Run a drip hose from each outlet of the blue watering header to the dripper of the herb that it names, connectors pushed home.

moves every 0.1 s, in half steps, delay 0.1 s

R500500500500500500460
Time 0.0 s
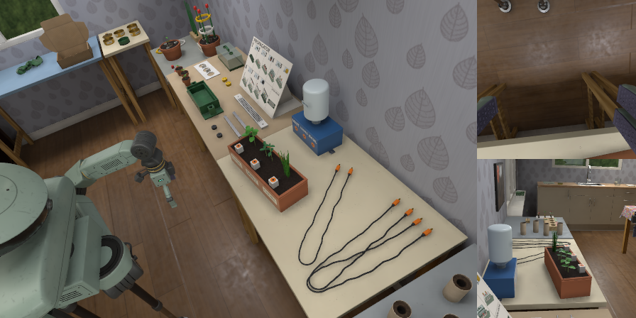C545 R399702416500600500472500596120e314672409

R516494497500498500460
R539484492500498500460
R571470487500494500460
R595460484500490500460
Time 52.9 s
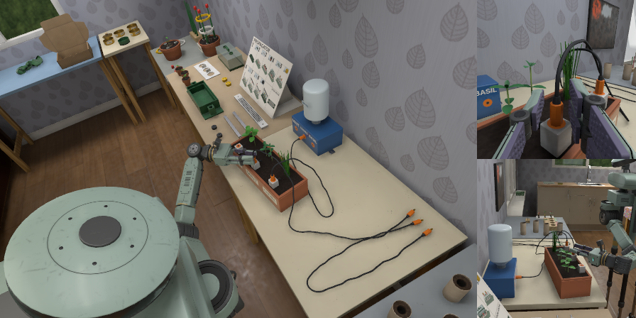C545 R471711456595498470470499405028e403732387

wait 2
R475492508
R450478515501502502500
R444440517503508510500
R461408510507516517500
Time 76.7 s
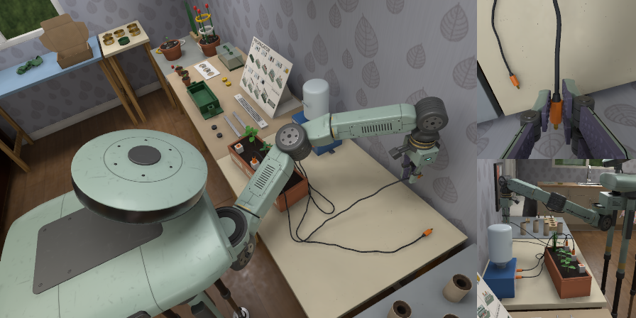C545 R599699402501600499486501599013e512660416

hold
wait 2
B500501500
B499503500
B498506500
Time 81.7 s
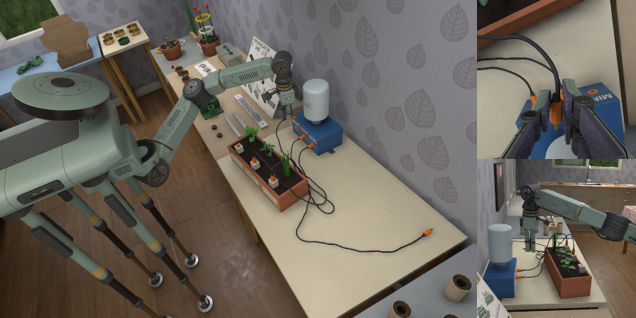C545 R512703501500600500480500598013e423663511

R477604561500472500500
R486608538500476500500
R497602518500480500500
R509582508500488500500
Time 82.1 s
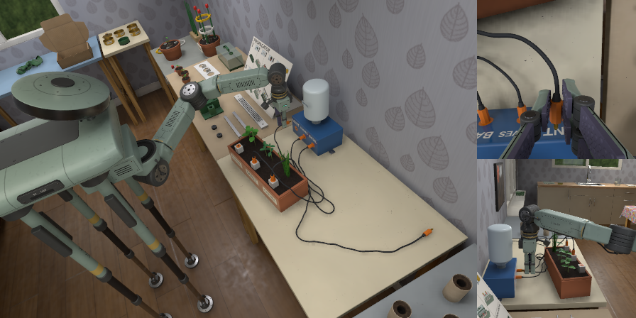C545 R508725512500600499462500593013e418673518

R515558508502494499500
R514530506
hold
hold
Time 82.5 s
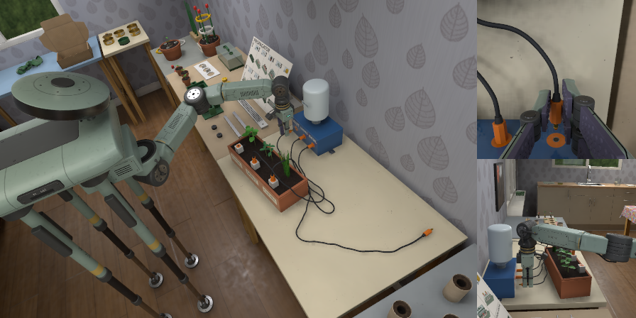C545 R511735513500600500458500591013e421677518

hold
R500500500
hold
R507500504498498501500
R517500507498496501500
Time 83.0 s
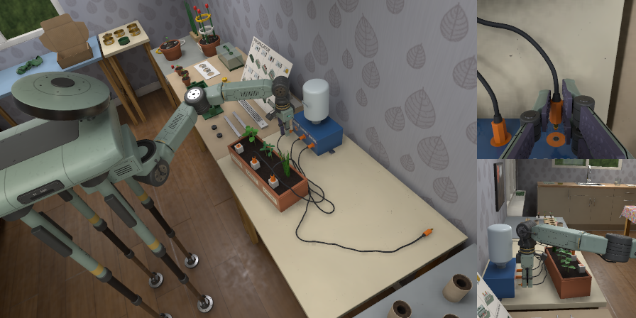C545 R511735513500600500458500591013e421677518

R519500509
R519500507
R517500509501500498500
R519500509
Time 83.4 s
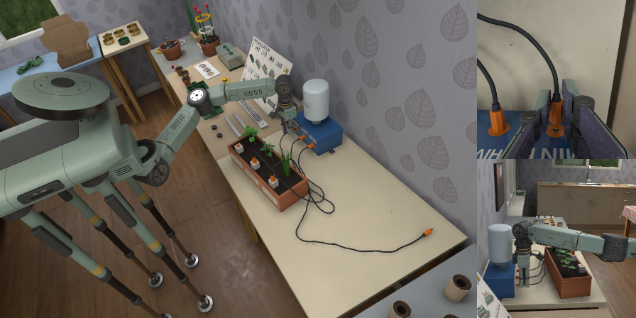C545 R515735515500600499457501590013e425678515

R519500509503498495500
R519500509
R522498510504498493500
R520498511
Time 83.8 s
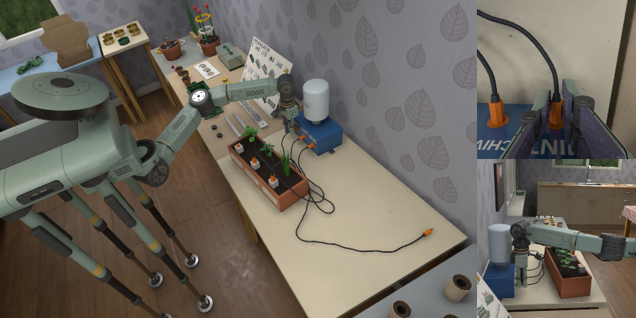C545 R517735516500600500456500590013e427679514

R520498511
R522498512503498495500
hold
hold
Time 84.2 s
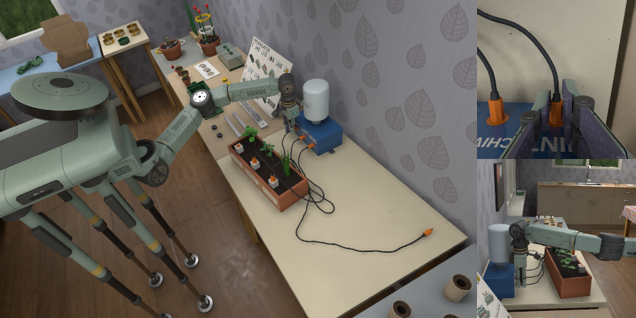C545 R517735516499600499456500590013e428679513

hold
R512500507502500493500
R505500503501502496500
R500500500501502498500
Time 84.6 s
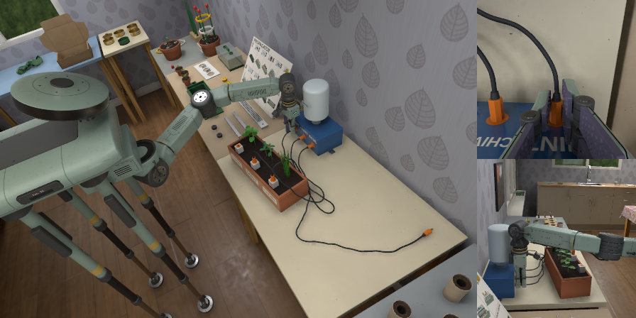C545 R517735516499600499456500590013e428679513

R498500499502502499515
hold
hold
R498500501
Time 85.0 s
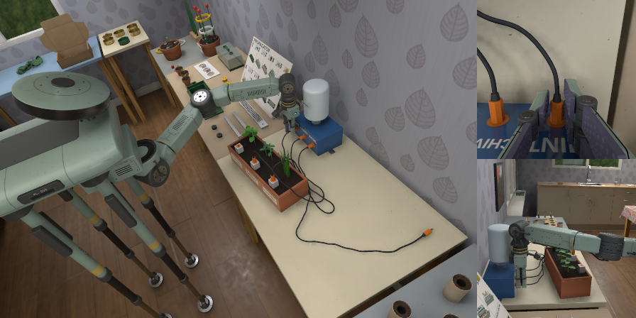C545 R517735516499600500457500590024e427679514

hold
hold
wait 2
R495480497
R490456495
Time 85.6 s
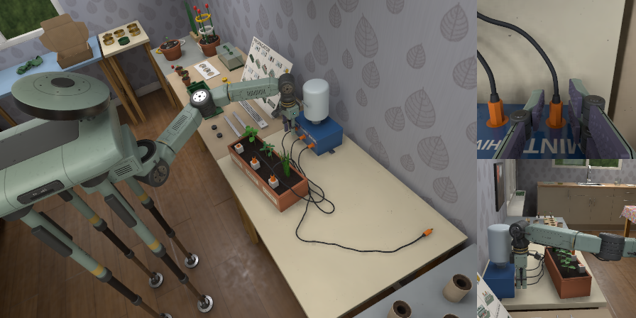C545 R516735516499600500457500590028e427678514

R488428495
R491414497
R494406494499500498500
R496410487
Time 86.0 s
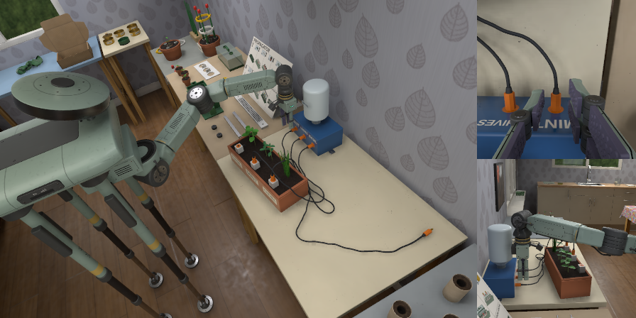C545 R514717515500600500457500590028e425670512

R496430480
R497458476
R497482484
R498494494
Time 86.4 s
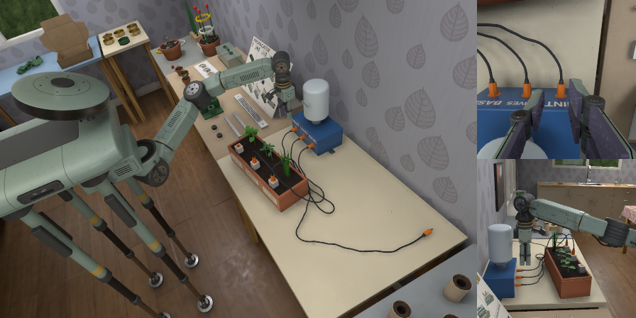C545 R513707511500600500457500590028e425665510

hold
hold
hold
B500498500
B501495500
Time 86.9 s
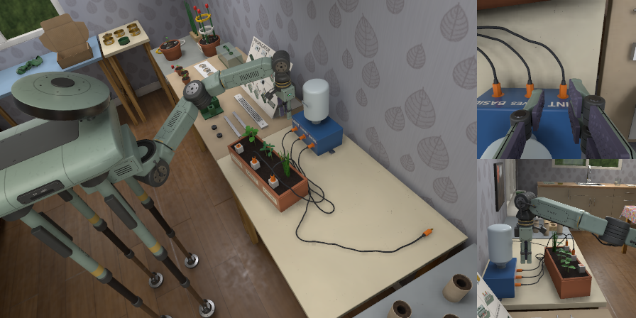C545 R513707510500600500457500590028e425665510

B501492500
B502489500
B502485500
B503482500
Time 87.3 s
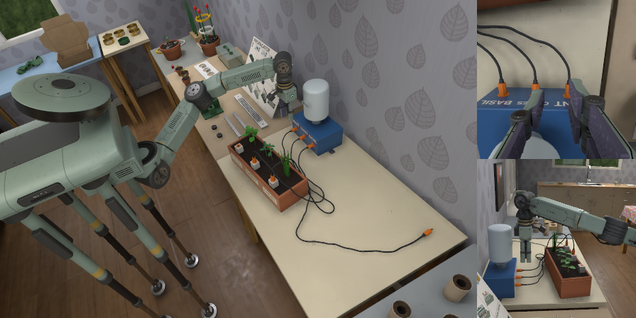C545 R516707506500600500457500590028e428665506

B503479500
B503476500
B504473501
B505471501
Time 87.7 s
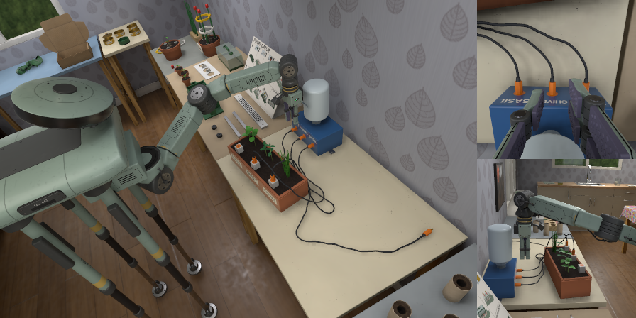C545 R521707498500600500457500590028e432665498

B505468500
B505465500
B505463500
B506461501
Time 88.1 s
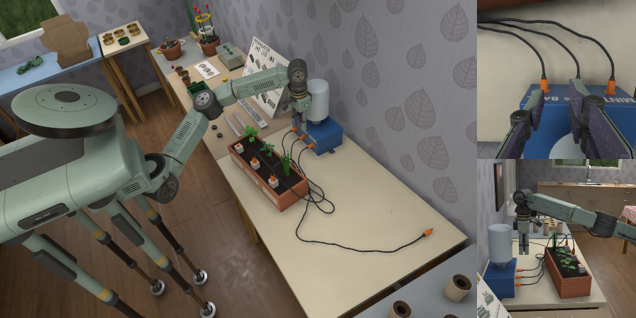C545 R529707484500600500457500590028e440665486

B506459500
B506457501
B506456500
B507455501
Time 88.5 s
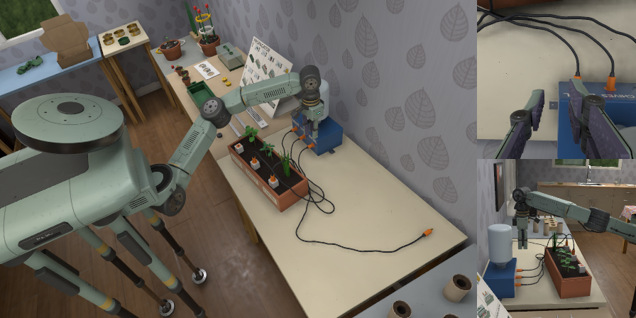C545 R537707471500600500457500590028e449665471

B507454500
B507454501
B507454500
B507453501
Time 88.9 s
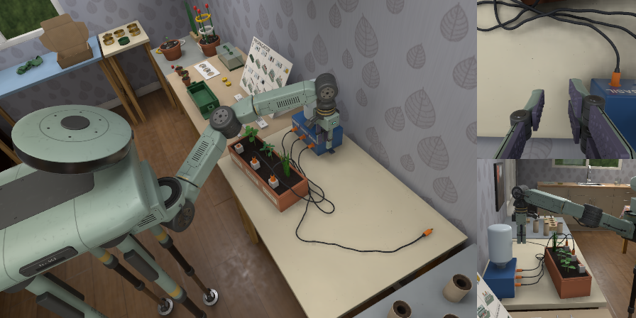C545 R548707453500600500457500590028e459665454

B507452500
B507452500
B507453500
B507455501
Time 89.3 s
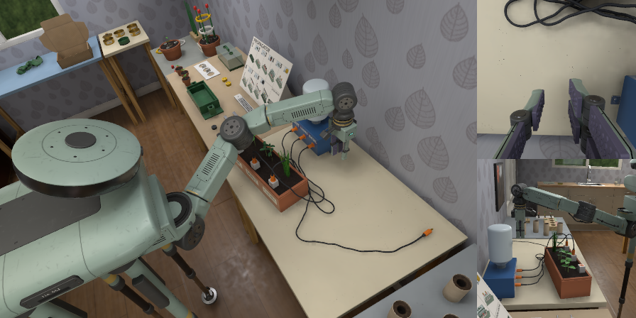C545 R558707438500600500457500590028e469665437

B506456501
B506457501
B506458500
B506460500
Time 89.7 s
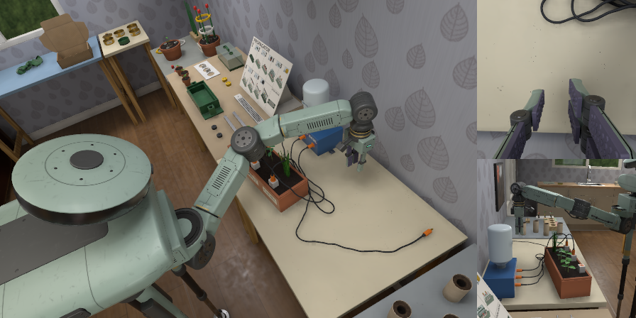C545 R567707423500600500456500590028e479665422

B506461500
B506463501
B505466501
B504468500
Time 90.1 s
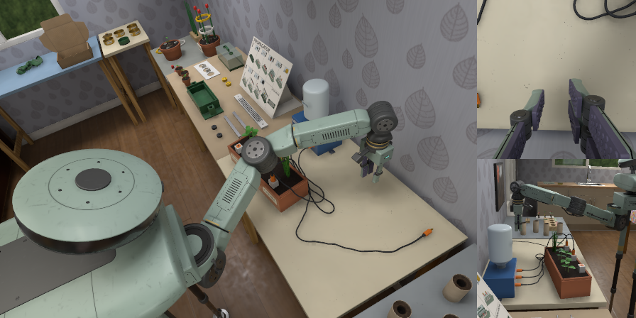C545 R575707410500600500456500590028e487665409

B504471500
B504474500
B504477500
B503480500
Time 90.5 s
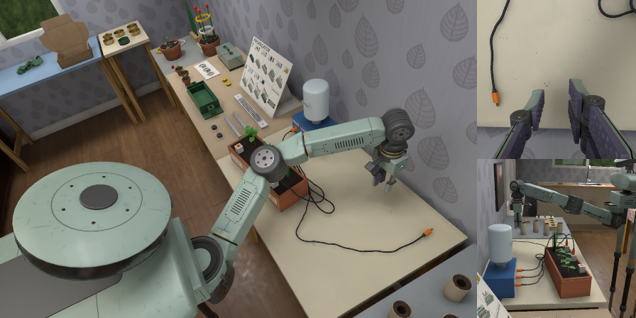C545 R581707400500600500456500590028e493665399

B502483500
B502486500
B502489500
B501493501
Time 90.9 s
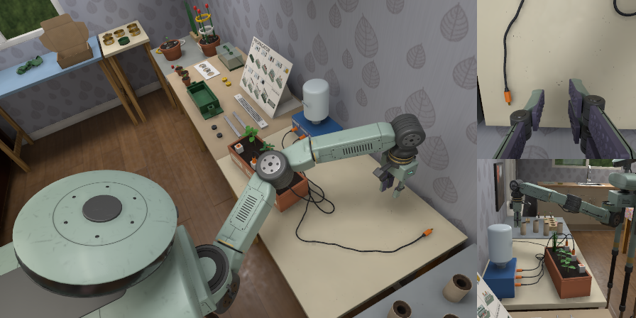C545 R584707395500600500456500590028e496665394

B500496501
hold
hold
hold
R518516484
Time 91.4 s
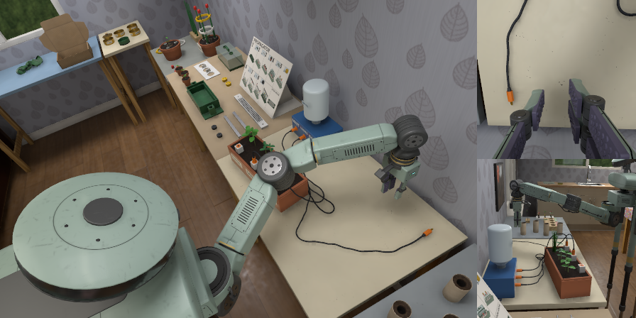C545 R584707394500600500456500590028e496665393

R540534467
R564554449500498500500
R580568438500496500500
R586574432
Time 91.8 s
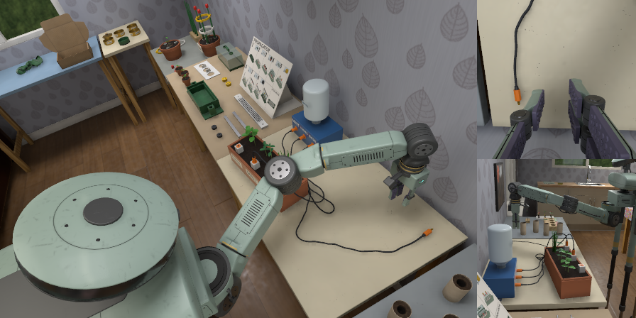C545 R594715387500600499455501589028e507671386

R581576436502498499500
R556568456
R530556474501498498500
R510532493
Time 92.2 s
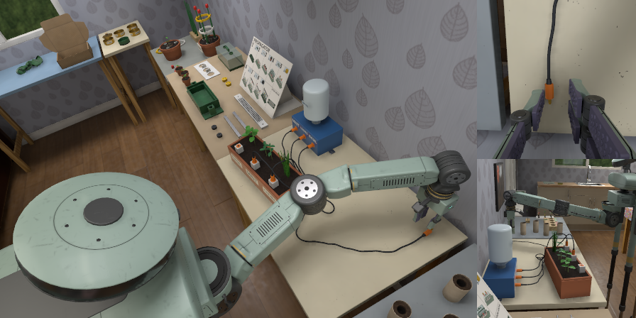C545 R608731375500600500454500589028e518679376

R502512499
hold
hold
R502524499500498500500
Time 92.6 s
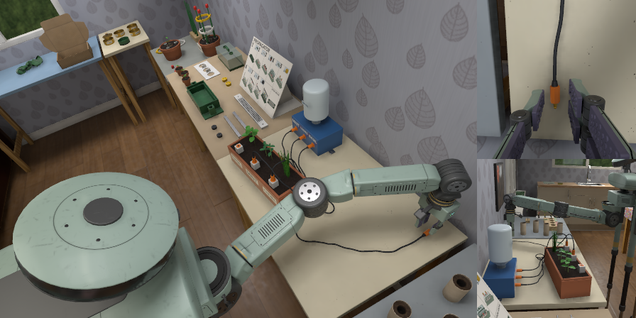C545 R608732375500600500453500589028e518679376

R504546499498496501500
R502556499498496501500
R502544499500498500500
R500532500
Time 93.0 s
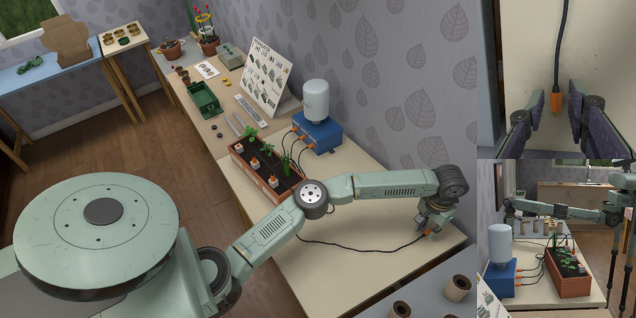C545 R609742375500600500451500587028e518684377

R499522498
R500510500
hold
R500500500500500500472
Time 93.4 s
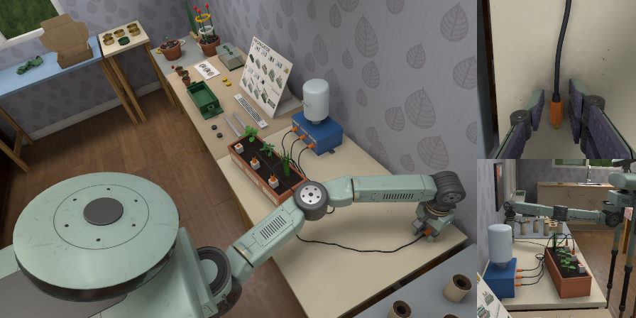C545 R609744375500600500451500587028e518685378

R500500500
hold
hold
hold
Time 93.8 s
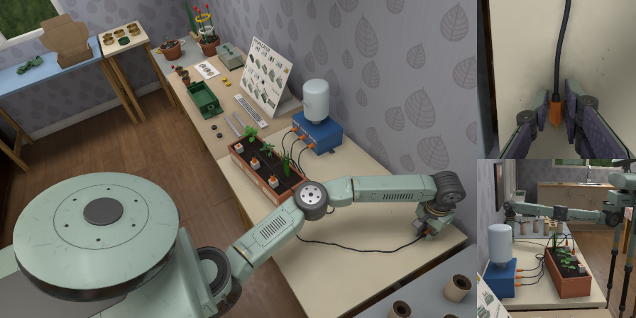C545 R609745375500600500451500587014e518685378

hold
hold
hold
hold
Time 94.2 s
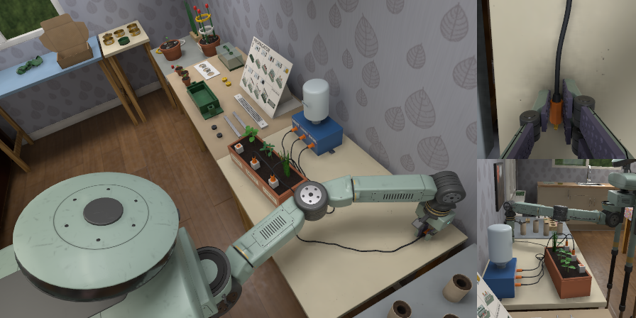C545 R609745375500600500451500587013e518685378

hold
R500470500500498500500
R497438503500494500500
R483404512500484500500
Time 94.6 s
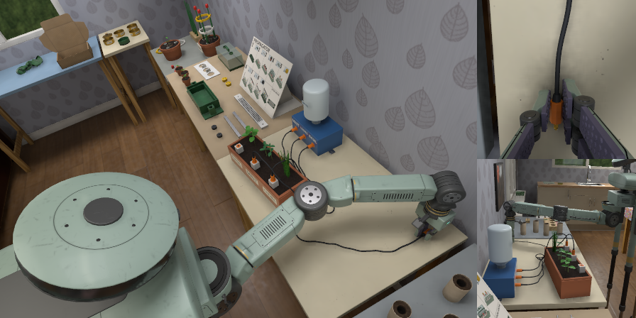C545 R609741375500600500451500587013e518683377

R463392524500470500500
R445394538500458500500
R430400546499450502500
R425406550499446502500
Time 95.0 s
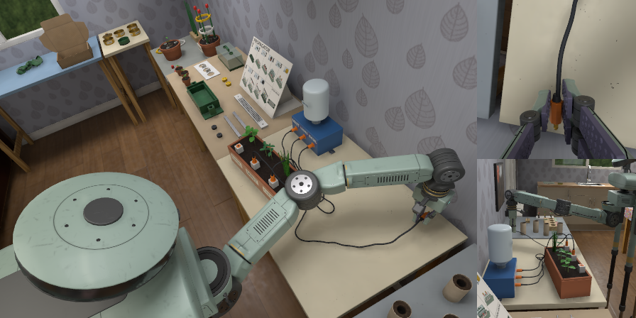C545 R600719381501600501432500573013e509670384

R425412550499444502500
R424412552501440502500
R422414553498436501500
R420420553498434501500
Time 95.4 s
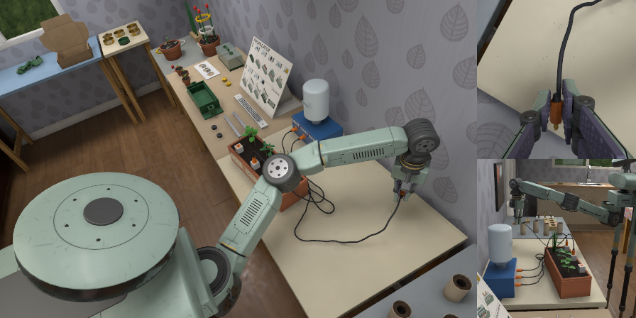C545 R585701391500600501408500539013e495660391

R418426554496432501500e430452517
R418434554488434502500e432460516
R414440555479434500500
R412448560472434496500
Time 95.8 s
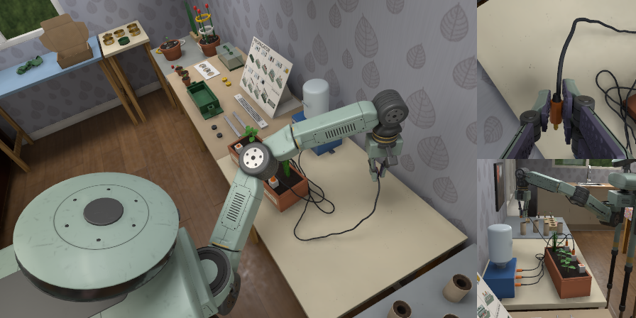C545 R568686403501600495400501492013e479652396

R412454560469434493500
R410462561467434487500e393514539
R409470559465438481500e381530542
R408478563465440475500e365538537
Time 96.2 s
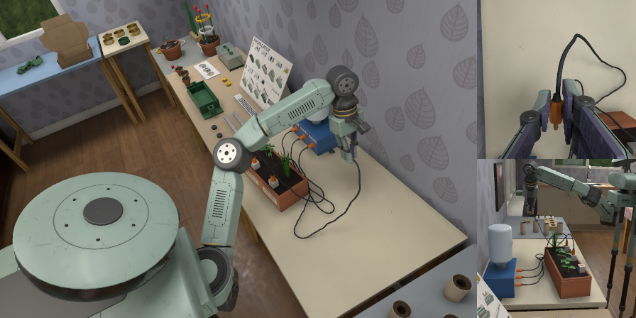C545 R547676417519595475418501442013e457654404

R407484566466440471500
R405490566469442466500
R403496567472444463500
R404500569477448457500
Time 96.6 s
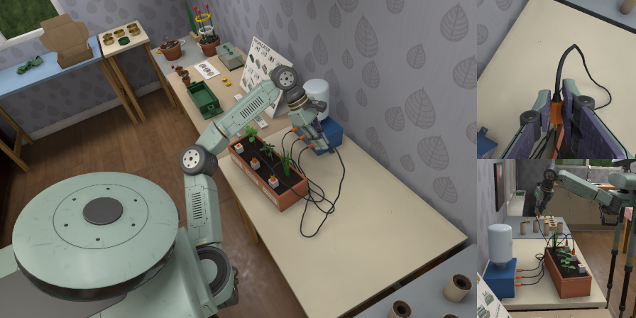C545 R530674429548582469445501417013e426664407

R402502569480452454500
R400506570484456453500
R399512572486460452500e382602456
R399516572489472451500e411612460
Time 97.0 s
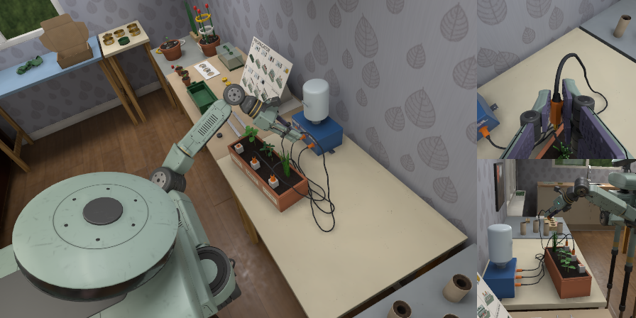C545 R510674443580557481477501403012e397683401

R397522573491484450500
R398528571492494454500
R398536571493498456500
R398540571496500459500
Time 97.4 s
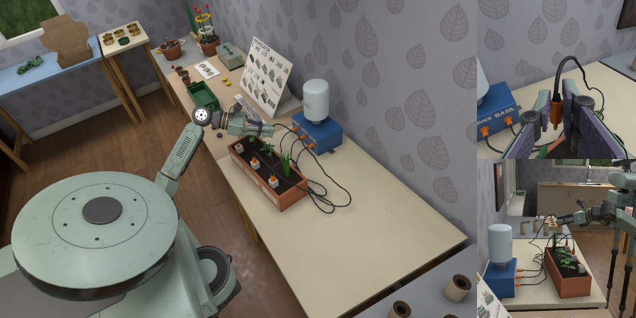C545 R489679458596526488487500401012e390707396

R396548571497500463500
R401550567496502474500
R399554568497502482500
R412556560500500492500e522480525
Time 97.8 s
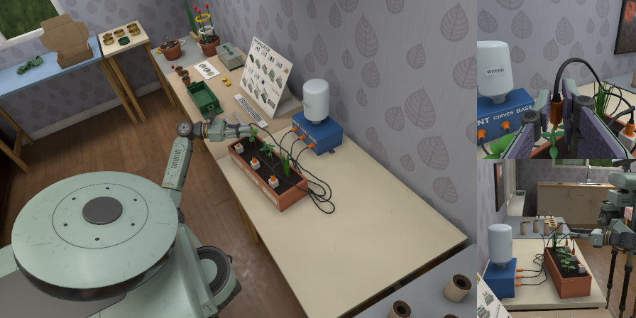C545 R467689473599502487487500401012e395717397

R426560552e525470526
R454560533e520484517
R485556513
R500536500
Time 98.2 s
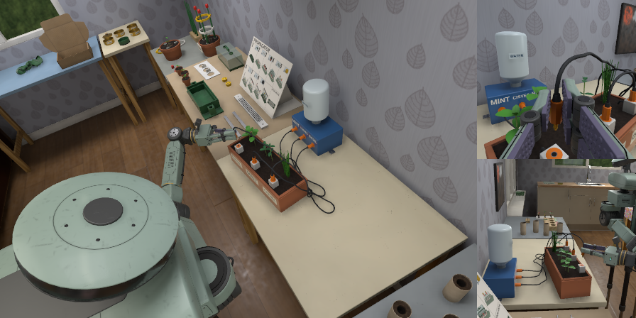C545 R454702482599499487487500401012e398715400

hold
hold
hold
hold
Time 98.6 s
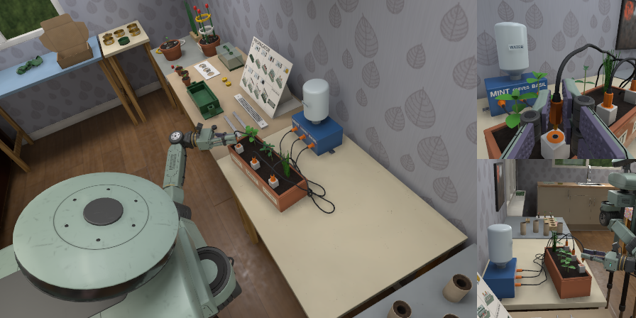C545 R454705482599500487487500401012e398716400

hold
R502504501
R505514503498500499500
R506522500495500497500
R504522501
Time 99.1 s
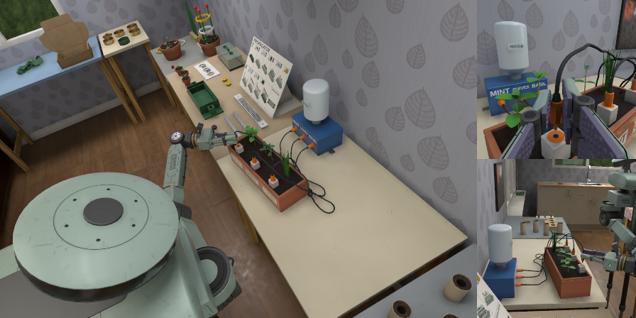C545 R454706482599499487487499401012e399717400

R500518500
R500520500499502502500
R501522502499500504500
R501528502498500507500
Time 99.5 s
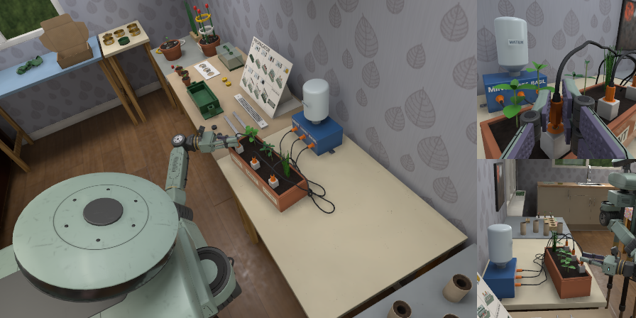C545 R455709482599498487487498401012e400718400

R501532502
R501536502496500507500
R501540502496500507500
R501540502496500507500
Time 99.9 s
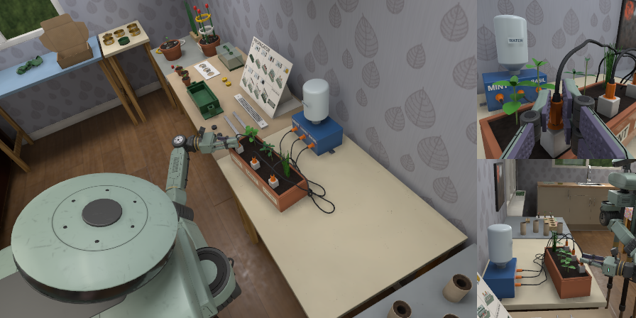C545 R455710482599498487487498401012e400719400

R501538502
hold
hold
R501520502497502505500
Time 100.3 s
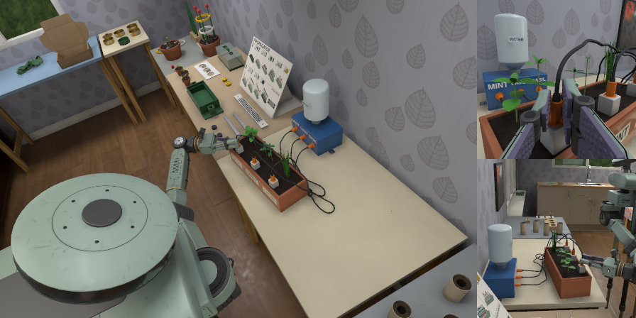C545 R455711482599498487487498401012e400719400

R501510502499502502500
R500502500501500502500
R500498500500500500515
R500496500
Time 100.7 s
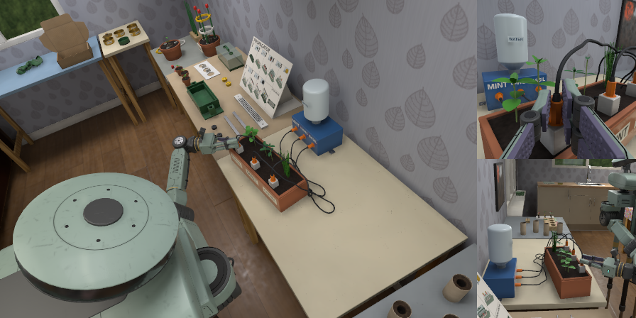C545 R455711482599498487487498401013e400719400

hold
hold
hold
hold
